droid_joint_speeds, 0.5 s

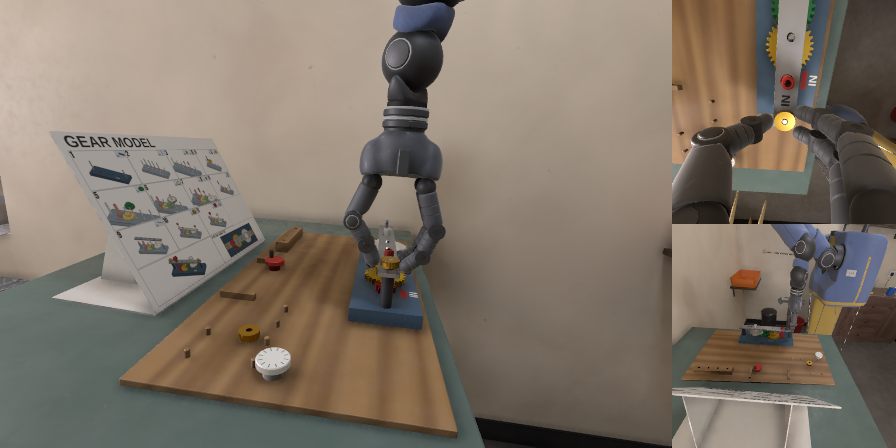R joints -14 123 -2 135 -55 9 -34, 473 -499 118, 0 -1 -100, -100 7 -1, 27, tips 0 -26 177, 15 24 178, -15 24 178. Torso joints 604. Base. Camera 543 -32 272, 3 -97 -24, -100 -4 6

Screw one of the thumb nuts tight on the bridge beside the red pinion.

[0.01, 0.02, -0.03, 0.00, 0.04, 0.02, -1.30, 0.89, 0.000, 0.009, -0.001, 0.000, -0.010, 0.000, 0.000, -0.009, 0.000, 0.000, 0.000, 0.000, 0.000]
